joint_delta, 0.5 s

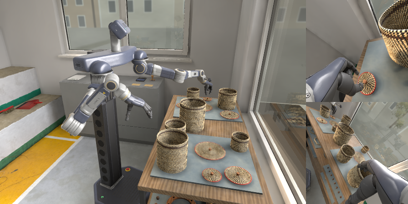R joints 82 64 -50 119 95 -99 -15, 360 -278 262, 2 2 -100, 71 70 3, 96, tips 15 -12 123, 21 106 124, 4 106 125, -13 107 122, -28 104 102. L joints 32 76 88 40 -68 -43 -17, 487 733 75, 2 3 -100, -50 -87 -4, 15, tips 15 -26 125, 15 -68 126, 6 -43 74, -10 -40 66, -22 -39 60. Torso joints 632. Base. Camera 884 -1095 752, -43 81 -39, 88 47 -1

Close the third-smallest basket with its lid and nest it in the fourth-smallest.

R500499499500499500499500t500500500 L516468518461492545514486t500490500i500510500m500500499r500500500l500500499 B500500500
